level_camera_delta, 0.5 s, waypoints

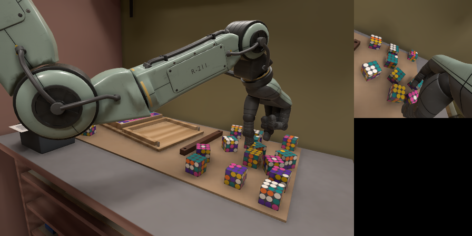R 224 196 521, 0 100 0, 85 0 53, 29, tips 20 23 148, 20 90 150, 8 52 90, -13 48 80. Base. Camera 296, 1 28 96, 100 -4 0

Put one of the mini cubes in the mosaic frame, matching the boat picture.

R507520508500461500501t500500500i500500500m500500500r500500500 B500500500
